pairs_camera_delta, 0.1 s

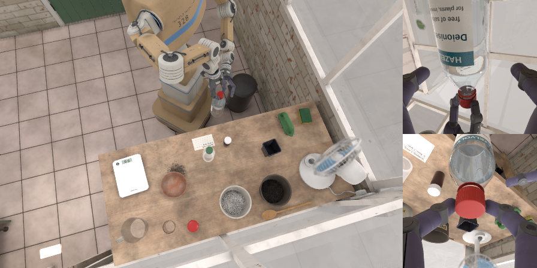R 99 -204 1241, 26 49 83, 60 -76 26, 27, tips 0 -22 146, 0 22 146. L 115 -230 1350, -17 94 -30, 99 16 -4, 97, tips 0 57 146, 0 -56 146. Camera 2291, 1 -30 -95

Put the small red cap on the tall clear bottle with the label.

R: position x=+10 y=-33 z=+6 rotation rx=+0.6 ry=-1.2 rz=-4.6 grip=-15 thumb thumb_x=+0 thumb_y=+19 thumb_z=-7 index index_x=+0 index_y=-28 index_z=-12 | L: position x=+0 y=+0 z=+0 rotation rx=+0.1 ry=+0.0 rz=+0.0 grip=+1 thumb thumb_x=+0 thumb_y=+0 thumb_z=+0 index index_x=+0 index_y=+0 index_z=+0
